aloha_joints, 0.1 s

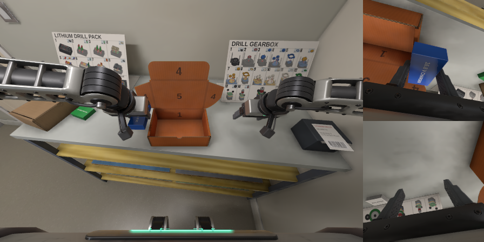R joints 103 66 -118 125 -121 63 -109, 441 -263 960, 45 -1 -89, 5 100 1, 85. L joints 100 48 -107 131 -118 76 -92, 415 153 996, 45 0 -89, 1 100 0, 54. Torso joints 451. Base. Head 0 50. Camera 117 0 1320, 64 0 -77, 0 -100 0
[1.752, 0.836, -1.861, 2.284, -2.060, 1.331, -1.614, 0.49, 1.796, 1.149, -2.052, 2.184, -2.115, 1.091, -1.895, 0.77, 0.451, 0.000, 0.000, 0.000, 0.000, 0.872]

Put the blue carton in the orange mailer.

[1.744, 0.680, -1.835, 2.217, -2.039, 1.362, -1.534, 0.48, 1.790, 1.217, -2.060, 2.028, -2.049, 1.005, -2.100, 0.77, 0.450, 0.000, 0.000, 0.000, 0.001, 0.869]
